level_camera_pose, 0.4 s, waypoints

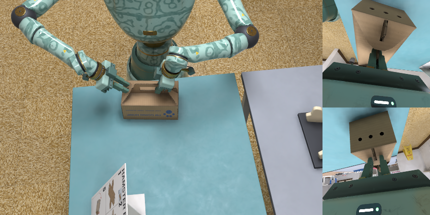R -187 1328 967, 70 71 -3, 4 0 100, 20. L -61 1340 961, -37 93 1, -4 0 -100, 4. Base. Camera 2285, -3 84 55, 100 4 0
R453832492570571497504500600020 L485835490463593501496500400004 B500500500

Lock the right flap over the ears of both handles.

R448827492570571497504500600020 L485836490464593501496499400000
